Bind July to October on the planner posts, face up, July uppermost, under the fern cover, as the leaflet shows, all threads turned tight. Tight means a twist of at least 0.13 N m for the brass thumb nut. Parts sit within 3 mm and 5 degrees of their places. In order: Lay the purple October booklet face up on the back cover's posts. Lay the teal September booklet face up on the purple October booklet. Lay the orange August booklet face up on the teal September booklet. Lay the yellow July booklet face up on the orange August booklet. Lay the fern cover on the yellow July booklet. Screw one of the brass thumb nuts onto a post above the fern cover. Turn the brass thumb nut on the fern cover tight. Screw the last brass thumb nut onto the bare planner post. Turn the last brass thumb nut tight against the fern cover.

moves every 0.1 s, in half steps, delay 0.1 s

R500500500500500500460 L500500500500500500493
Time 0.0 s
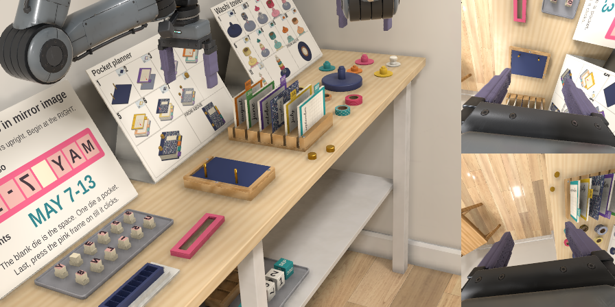C525 R566616649500600500413500550094e554573560 L469626608500600500413500550094e414581536

R504502494506498493460 L500502509500496500500
R510504483516496482460 L496506521500488500485
R515506469525490472500 L495510528500484500500
R518506461532484464460 L495510528500484500478
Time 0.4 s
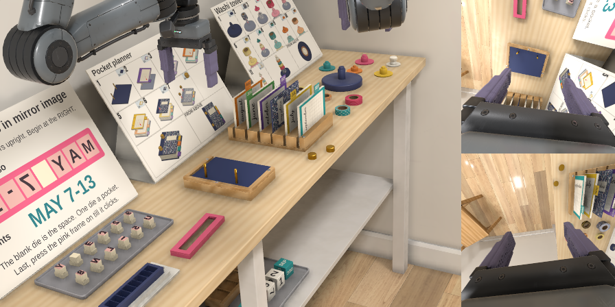C525 R568616646510599508412505548083e556577555 L469626611500600500411500545094e416582537

R517506455535480460460 L496510530500484500500
R514506452535476460460 L496510530500484500470
R514506452534470463466 L495508533500482500500
R512506453529464467500 L494508531500484500500
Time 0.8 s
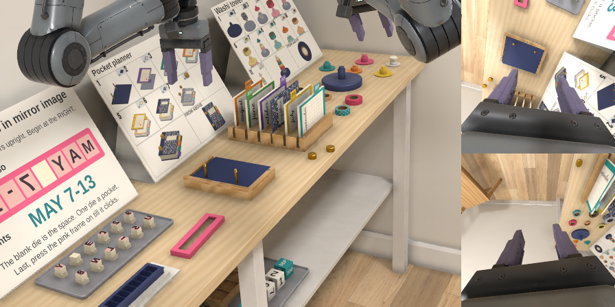C525 R571617637534587537409521536046e575583533 L468629617500600500406500533064e420584540

R511504451526460471500 L496510530500484500493
R509506448525456473500e623416456 L497510532501484502500
R510508443521452478500e594426449 L496508530501484502493
R505510438516448482500e569438434 L492508532502484499500
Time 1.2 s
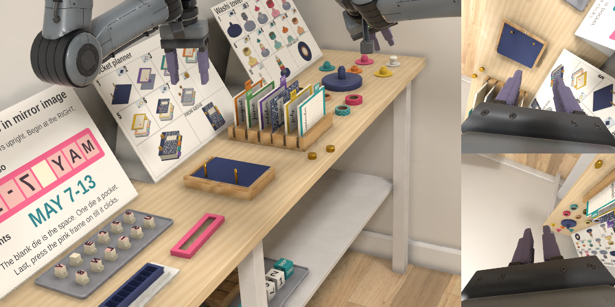C525 R573618625535569564408536512020e604569521 L467631624500600500402500521050e424587545

R504510435511444486500e559438421 L494510531502482499492
R504510435506444493500e553430417 L496510530500482500500
R501512434497442499500e547422424 L495506524500488500500
R499516430492442506500e543416435 L499502512
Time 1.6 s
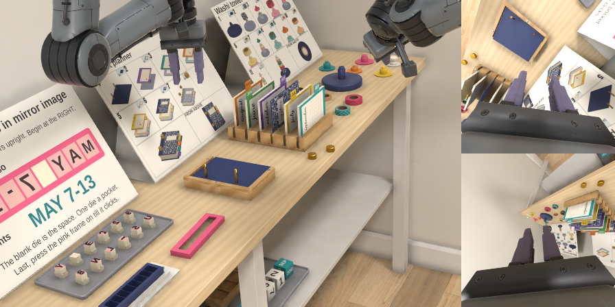C525 R573621610511562578413544477020e617554504 L466633631500600500400500508042e427588549

R498518426485444511500
R499518424479446516500
R501516423473452523500
R503516424468458527500
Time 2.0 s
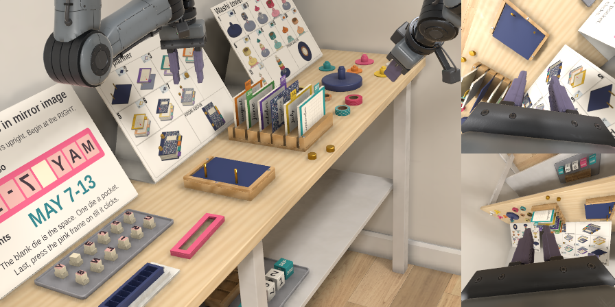C525 R573624594474569567427531439020e624538492 L466633632500600500400500507042e428589550

R502514431468464527500
R502510445471474524500
R503506463480484518500
hold
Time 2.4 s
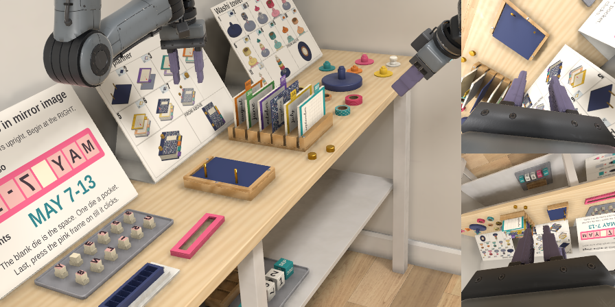C525 R572627579447573543440504420020e626531491 L466633632500600500400500508042e428589550

R503500501496498502500
hold
hold
B500499501
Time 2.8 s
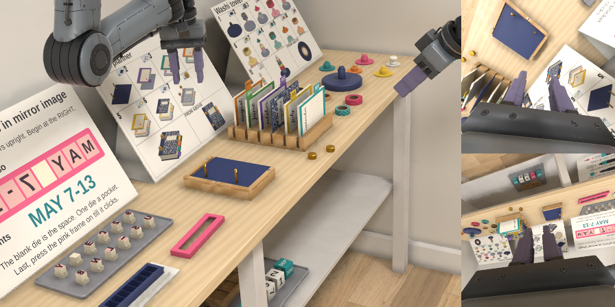C525 R573627579444573540442500419020e627531492 L466633632500600500400500508042e428589550

B502497506
B504494513
B506490520
B509486526
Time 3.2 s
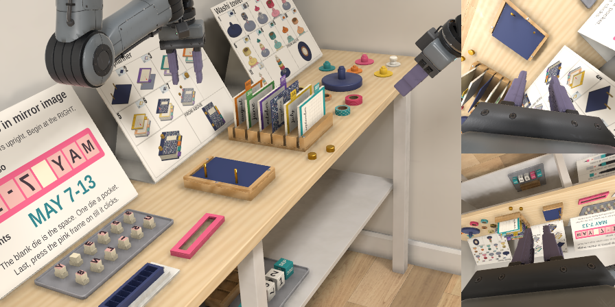C525 R574627581443573538444500417020e629531494 L465633631500600500400500505042e429589549

B511483532
B513480538
B514477544
B516475550
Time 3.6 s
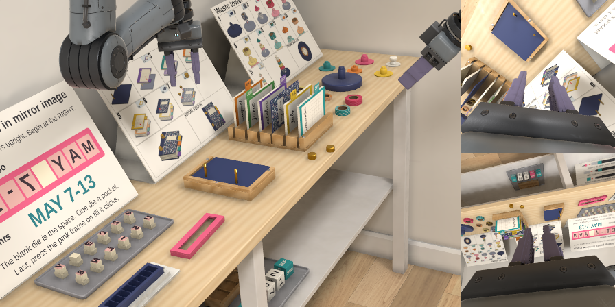C525 R577627590440573532453500412020e640531509 L464633629500600500400500494042e436589544

B518472555
B521470560
B522467564
B523465568
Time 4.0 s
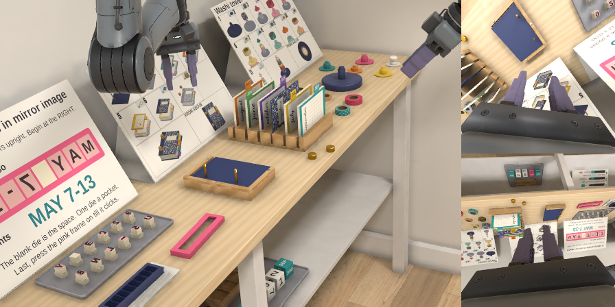C525 R580627606435573521469500405020e656531536 L462633624500600500403501477042e449589536

B525464572
B526463575
B527461578
B528460580
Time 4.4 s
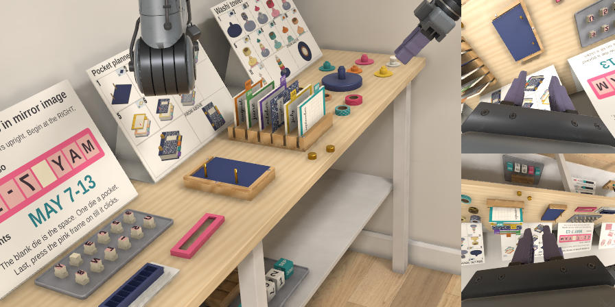C525 R580627628432573506491500400020e670531574 L461633619500600500410501456042e467589530

B529459582
B529459583
B529459583
B529458583
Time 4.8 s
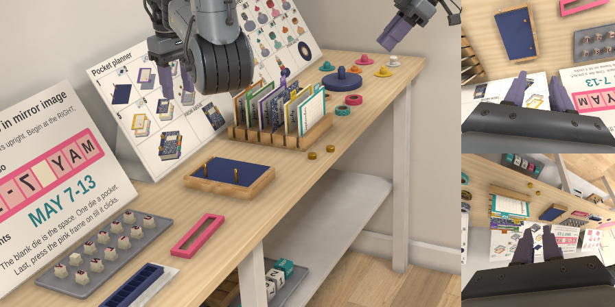C525 R575627651433573489517500401020e675531621 L462633612500600500424501435042e490589528

B529458583
B528459582
B528460580
B527461578
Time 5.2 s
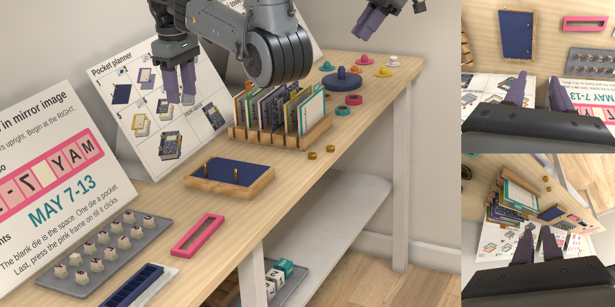C525 R564627672438573472541500409020e668531669 L464633606500600501443501418042e512589531

B526463576
B525464573
B524465569
B522467564
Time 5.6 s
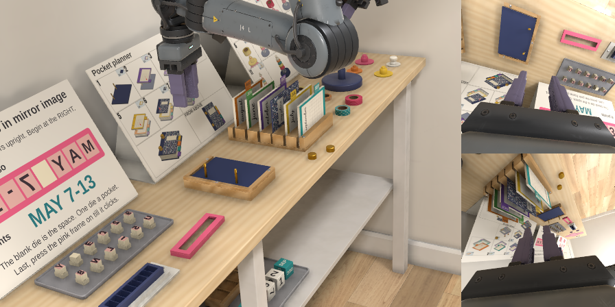C525 R549627687446573459561500421020e650531709 L467633601500600501463501407042e531589539

B520470560
B518472555
B517475550
B515477545
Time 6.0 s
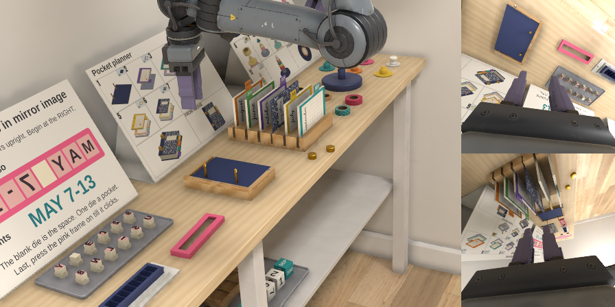C525 R535627697454573450574500433020e630531738 L470633597500600501481501402042e545589549

B513480539
B510483532
B508487526
B506490520
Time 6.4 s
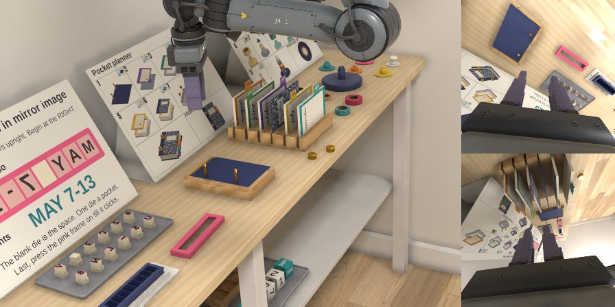C525 R526627703460573445581500441020e615531754 L472633596500600501492501400042e553589557

B504493514
B502496507
hold
hold
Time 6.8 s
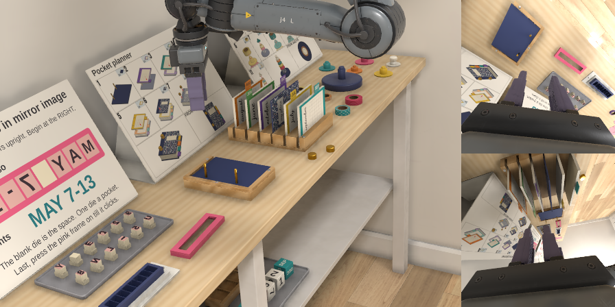C525 R523627704462573443583500444020e608531760 L473633595500600500495500400042e556589559

hold
R500504500 L500504500
R500518500e500518500 L500518500e500518500
R500534500e500536500 L500534500e500536500
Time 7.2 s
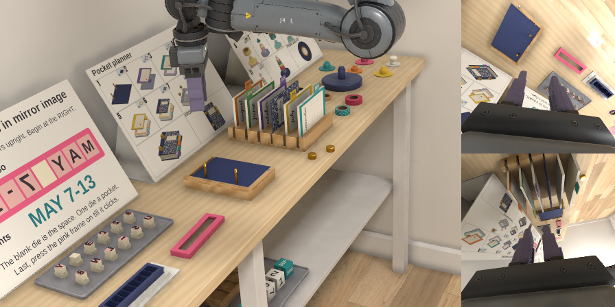C525 R523628704462573443583500444020e608531760 L473634595500600500495500400042e556589559

R502546499e500546500 L500546500e500544500
R500552500e497546499 L500552500e503542501
R498548501e497544499 L500548500e503540501
R498540501e500540500 L500540500e500540500
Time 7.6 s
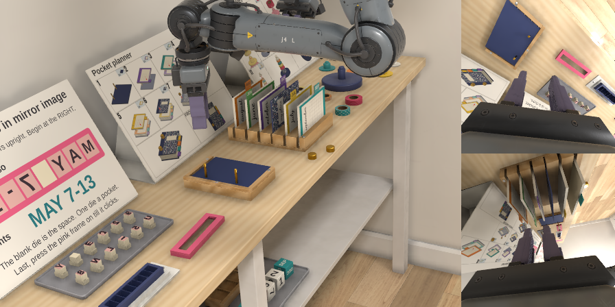C525 R523638704462573443583500444020e608540760 L473644595500600500495500400042e556597560

R500538500e500538500 L498538501e500540500
R500536500e503538501 L500536500e500540500
R500524500e505532502 L500524500e499538498
hold
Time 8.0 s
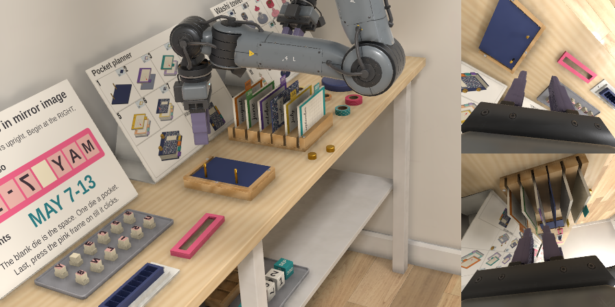C525 R523647704462573443583500444020e608549760 L473653595500600500495500400042e556606560

hold
hold
hold
hold
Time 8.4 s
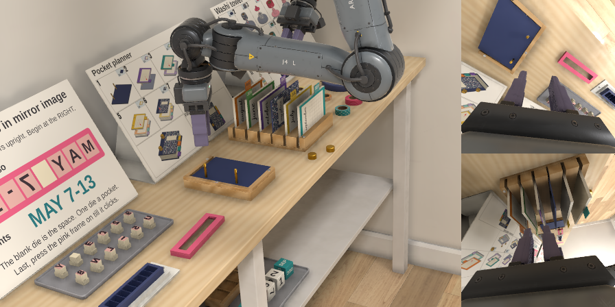C525 R523647704462573443583500444020e608551760 L473653595500600500495500400042e556609559

R501520497500496500500
R501540493500494500500
R501554487500492500500
R500560485500492500500
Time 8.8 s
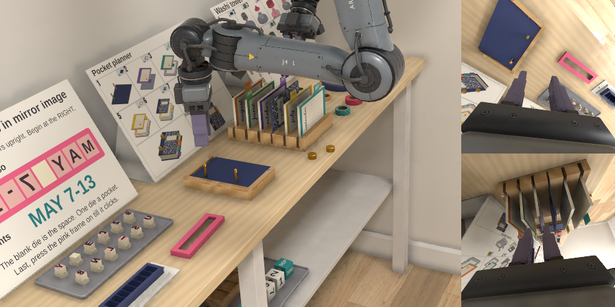C525 R523652703464573442585500447020e606554759 L473653595500600500495500400042e556609559

R495556478500494500500
R488546473
R486538473
R488528479500500500480
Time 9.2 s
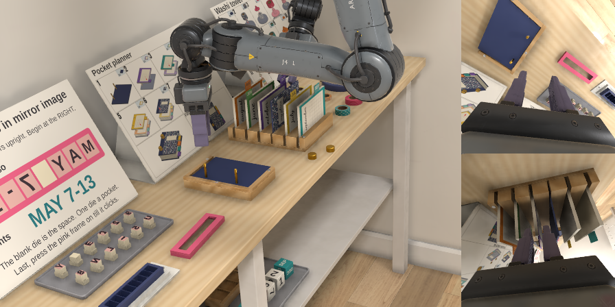C525 R521664697466573441587500450020e600562757 L473653595500600500495500400042e556609559

R492516488
R498508495
hold
hold
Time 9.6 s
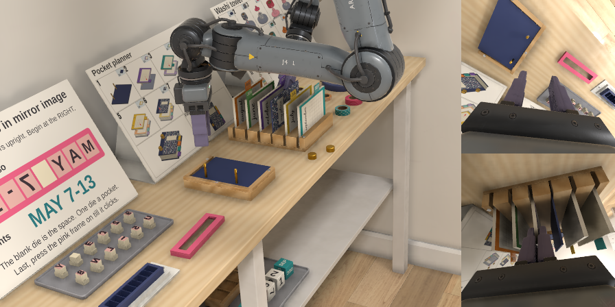C525 R520667695466573441587500450008e597566755 L473653595500600500495500400042e556609559

hold
hold
hold
hold
R504478498
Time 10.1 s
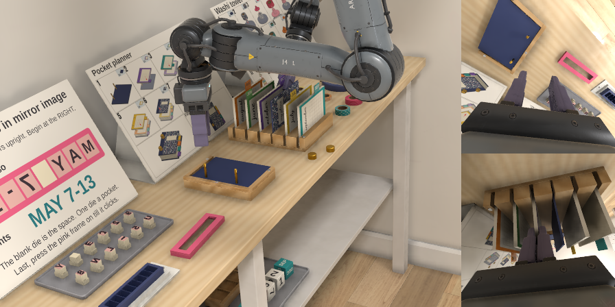C525 R519667695465573441587501450007e597566755 L473653595500600500495500400042e556609559

R504452498
R505436498
R504430494496500495500
R490432483486508498500e511474510
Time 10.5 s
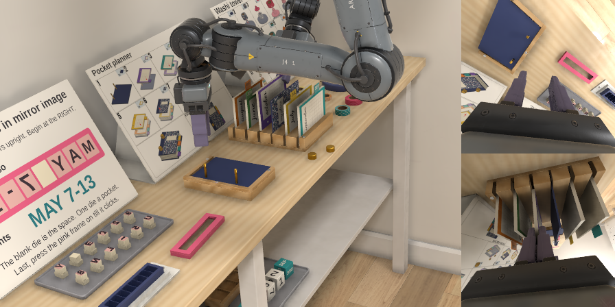C525 R520659695465573441587501450007e600561757 L473653595500600500495500400042e556609560

R474436472475518498500e509486505
R465438456466528498500e511500500
R460440445462534497500
R460448439459534496500
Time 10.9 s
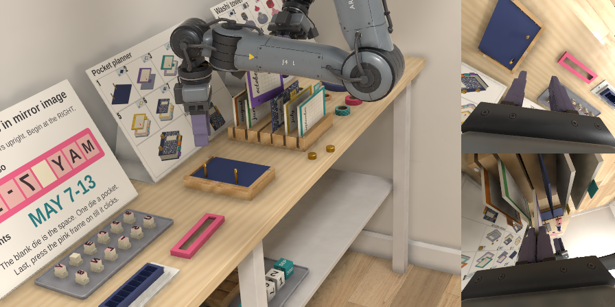C525 R515644689459564435579490440007e602558758 L473653595500600500495500400042e556609559

R460456435461536496500
R465468430463536495500
R471478425462536493500
R479492419461538491500
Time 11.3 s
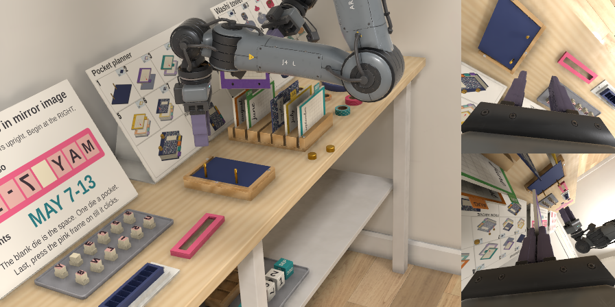C525 R507635675443546432560467427007e604565755 L473653595500600500495500400042e556609559

R487500416460536489500
R494510413462536488500e499572448
R497520414462534488500
R500530412461534487500
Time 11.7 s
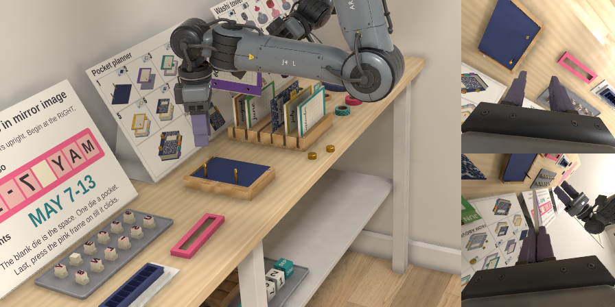C525 R503634657428532439536441427007e604579746 L473653595500600500495500400042e556609559

R506540414461534487500
R505548419461534487500
R503558424459532487500
R502570431458530490500
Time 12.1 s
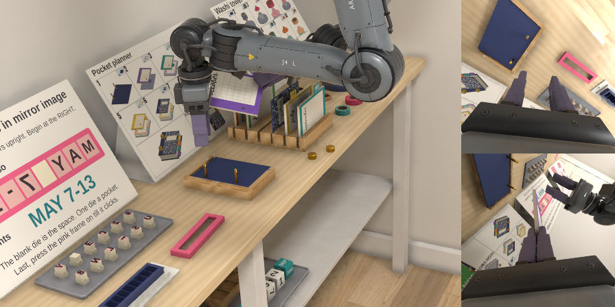C525 R503643638416523451512419443007e606597726 L473653595500600500495500400042e556609559

R502580440459530492500
R501580453464526492500
R498572466468520492500e494524402
R497558479476514495500e489516426
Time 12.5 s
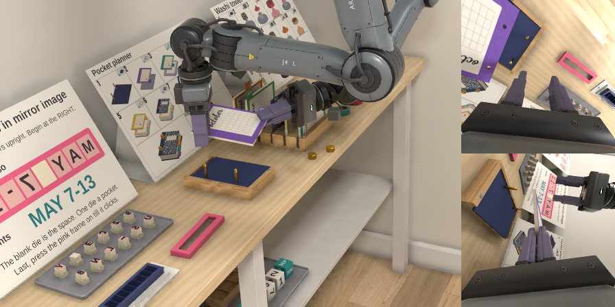C525 R503659625408515465496405469007e609608699 L473653595500600500495500400042e556609559

R498544486481510497500e490510443
R500528491488506499500
R500514496496504500500
R497506499
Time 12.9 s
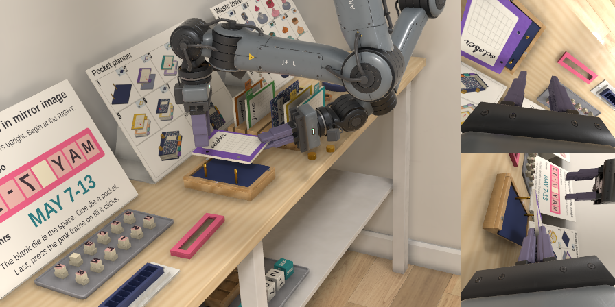C525 R503669621405512471492401485007e607611686 L473653595500600500495500400042e556609559

hold
hold
hold
R498500495502500499500
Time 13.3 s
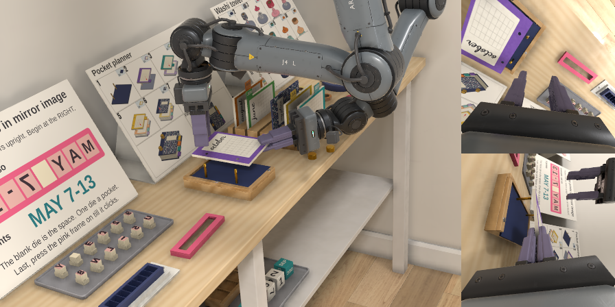C525 R502670621405512471492401485007e606611685 L473653595500600500495500400042e556609559

R494500487504500500500
R493502485504500500500
R494504487504500498500
R496504491
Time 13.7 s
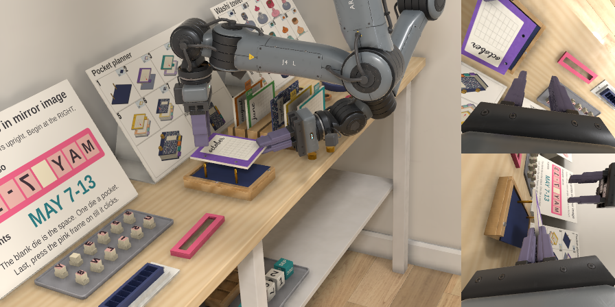C525 R501670619405514472491402482007e605611683 L473653595500600500495500400042e556609559

R498504495503498501500
R499506498
R499508498
R499508498
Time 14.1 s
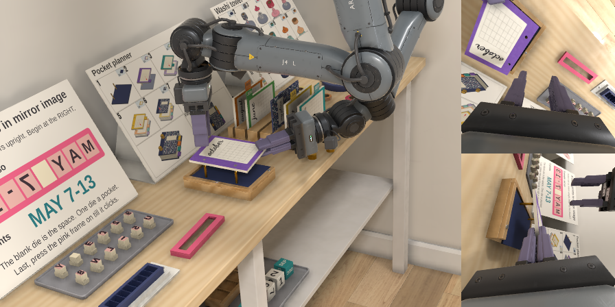C525 R501672618405514471491402481007e604611682 L473653595500600500495500400042e556609559

R500512500
R501518502
R500522500
R500526500
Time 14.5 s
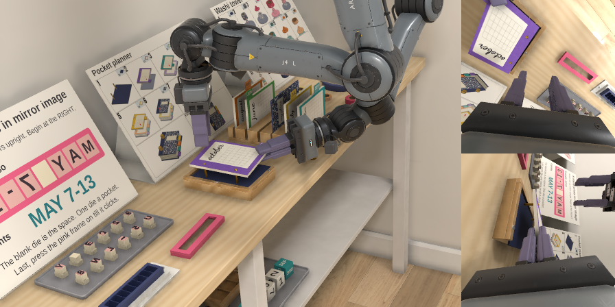C525 R501675618405514471491402481007e603611680 L473653595500600500495500400042e556609559

R500524500
R500516500
hold
hold
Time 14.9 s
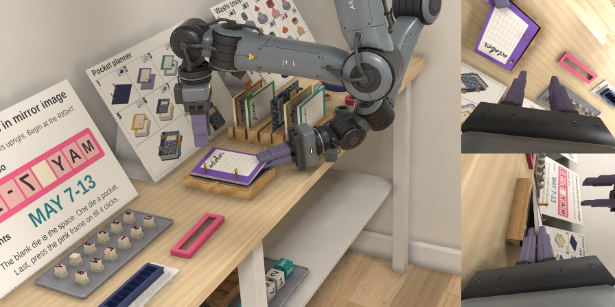C525 R501679618405514471491402481007e601611676 L473653595500600500495500400042e556609559

R500500500500500500510
R500500500500500500507
hold
hold
R503506501
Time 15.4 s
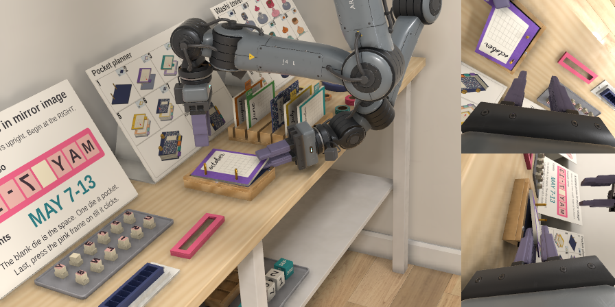C525 R501678618405514471491402481015e601611677 L473653595500600500495500400042e556609559

R516504506
R533506509
R550506515
R558500518503498501506
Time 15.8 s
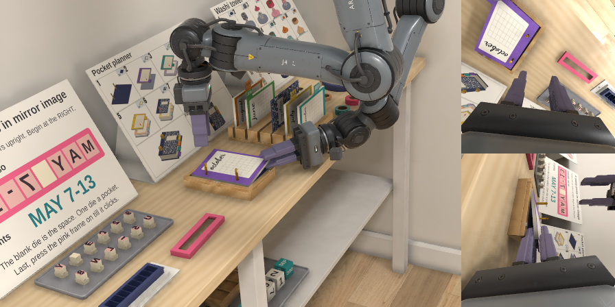C525 R504678619405514471491402481013e603611678 L473653595500600500495500400042e556609559

R564486526514490502500
R559466535527478506500e531484609
R550452543535470509500e516474635
R546446545539468509500
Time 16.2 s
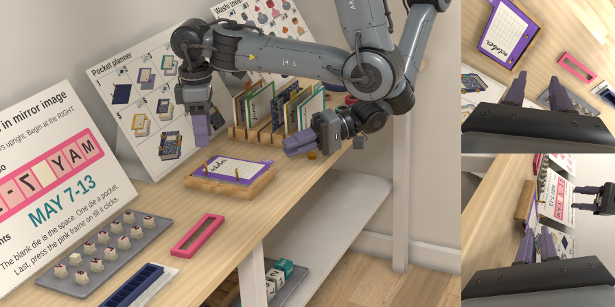C525 R517674625409516463497406467019e612609692 L473653595500600500495500400042e556609559

R547444547539466509500
R549444550540466511500
R546446558540466511500
R546450563539466509500
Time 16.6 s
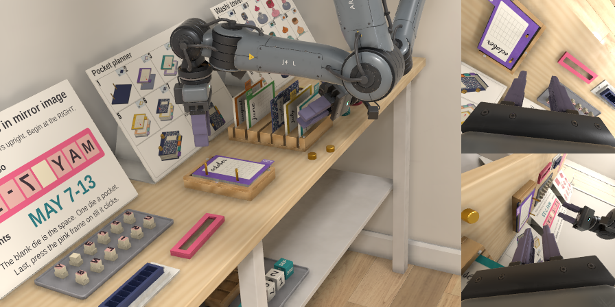C525 R528661636419525447514420441019e614599721 L473653595500600500495500400042e556609559

R544456568539466509500
R541462572537466510500e502410589
R536466576537466510500
R535472579539466509500
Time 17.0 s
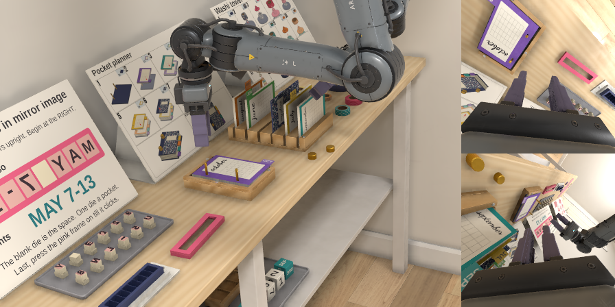C525 R538652651432537437536442427019e616580743 L473653595500600500495500400042e556609559

R533480579539466509500
R530488581539466509500
R528494582539466509500
R526502583541466508500
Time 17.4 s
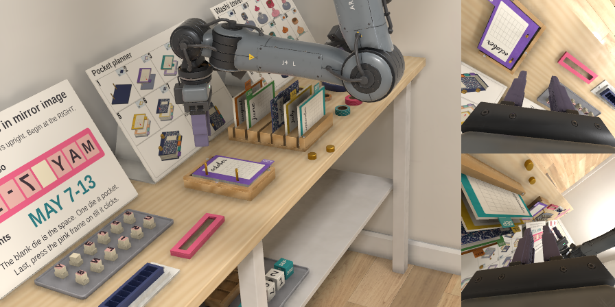C525 R545648669445553435558469425019e620560754 L473653595500600500495500400042e556609559

R523514582541466508500
R521524576538468507500
R515528563531472506500
R510526546524478505500
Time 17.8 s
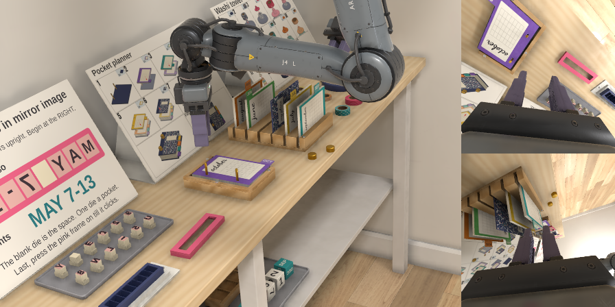C525 R550651686457569441577493436019e623549757 L473653595500600500495500400042e556609559

R506516524514488502500
R501506508
hold
hold
R490510491500494500500
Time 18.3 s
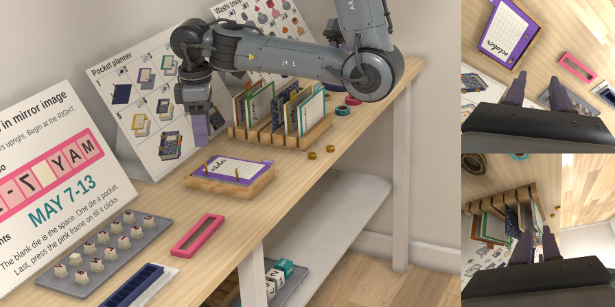C525 R552654691461573444582500442019e623548757 L473653595500600500495500400042e556609559

R480520485500490500500
R473528479500488500500
R474534476500488500500e455540498
R477536473
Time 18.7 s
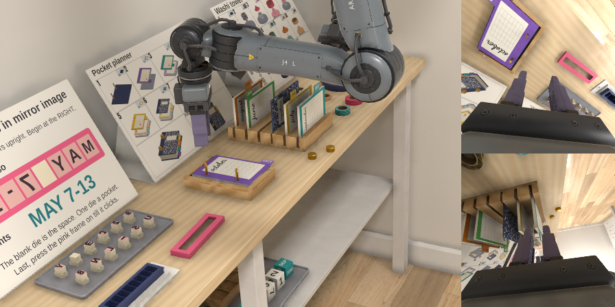C525 R548658688464573442585500448019e618553757 L473653595500600500495500400042e556609559

R481534473
R489528474
R492522482500500500481
R494514492
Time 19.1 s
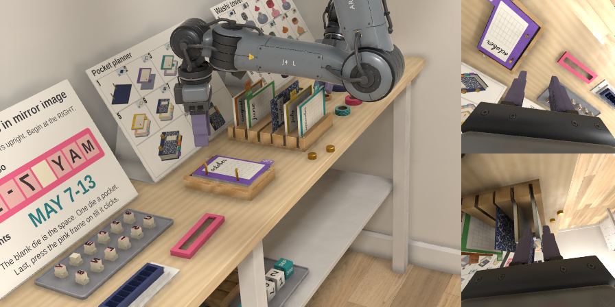C525 R544665682466573441587500450019e611561756 L473653595500600500495500400042e556609559

R496506495
R499502498
hold
hold
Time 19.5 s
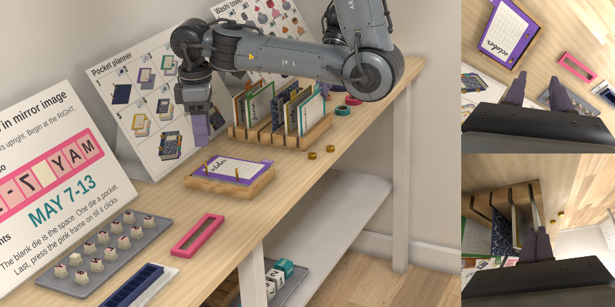C525 R543667681466573441587500450005e609563755 L473653595500600500495500400042e556609559

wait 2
R500478500
R500454500
R500436500
R499434498497502499500
